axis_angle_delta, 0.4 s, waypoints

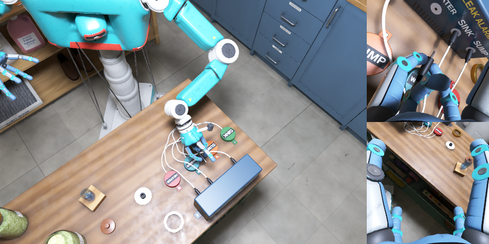R 386 -142 328, 24 81 -54, 78 -49 -39, 126, tips 0 -73 123, 72 0 123, 0 72 123, -72 0 123. L 525 469 74, 57 49 -66, 48 45 75, 66, tips 0 97 106, 10 0 125, 0 17 79, -10 0 125. Base. Camera 885 437 1086, -44 -4 -90, -8 100 -1

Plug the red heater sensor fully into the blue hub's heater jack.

right position: 0.0 0.0 0.0
left position: 0.5 4.5 -1.3; rotation: -0.89 0.46 0.03 0.7; gripper: 6.6; thumb: 0.0 0.1 0.0; index: -1.4 0.0 -0.7; middle: 0.0 0.0 0.0; ring: 1.5 0.0 -0.7
base: 0.0 0.0 0.0
